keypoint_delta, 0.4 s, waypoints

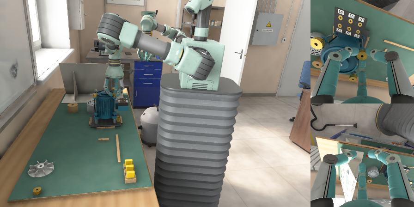R -52 261 1524, 0 100 -1, -12 -1 -99, 31, tips 0 -23 147, 20 12 146, -20 12 147. L -191 379 1096, 0 100 0, 86 0 -51, 19, tips 0 18 146, 15 -8 146, -15 -9 146. Base. Camera 576, 2 36 93, 100 -6 0

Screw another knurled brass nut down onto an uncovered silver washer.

R500500500501500504500500495t500500500i499500500m500500500 L500498500506501496494501505t500504500i503498500m497498500 B500500500
